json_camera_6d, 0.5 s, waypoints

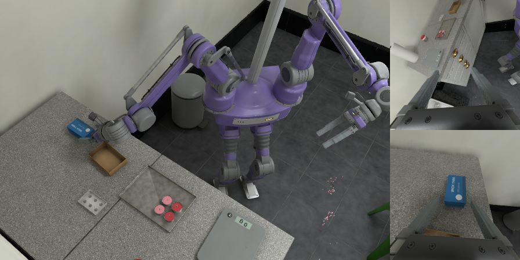R -430 12 1389, -66 3 75, 57 -63 52, 80. L 453 30 1195, -75 55 35, 10 -44 89, 80. Camera 1172, 4 -62 -79
{"right": {"position": [-0.430, 0.012, 1.389], "rotation": [-0.488, -0.775, -0.401, 0.572, -0.631, 0.523], "gripper": 0.080}, "left": {"position": [0.453, 0.030, 1.195], "rotation": [-0.650, -0.707, -0.279, 0.096, -0.440, 0.893], "gripper": 0.080}}

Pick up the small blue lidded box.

{"right": {"position": [-0.445, 0.024, 1.423], "rotation": [-0.489, -0.775, -0.400, 0.573, -0.631, 0.523], "gripper": 0.080}, "left": {"position": [0.452, 0.030, 1.195], "rotation": [-0.650, -0.707, -0.279, 0.096, -0.441, 0.893], "gripper": 0.080}}
